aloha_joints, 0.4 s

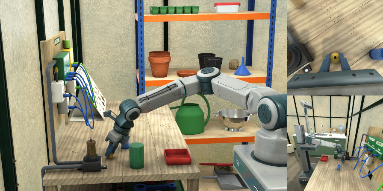R joints 72 83 74 91 -107 57 -122, 632 -337 26, 39 -24 -89, -51 -86 1, 27. Torso joints 552. Base. Camera 578 1206 650, -6 -97 -24, -100 6 -2
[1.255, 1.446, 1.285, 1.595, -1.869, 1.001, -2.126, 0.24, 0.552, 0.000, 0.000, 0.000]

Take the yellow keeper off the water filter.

[1.253, 1.456, 1.275, 1.594, -1.884, 0.994, -2.119, 0.00, 0.553, 0.000, 0.000, 0.000]
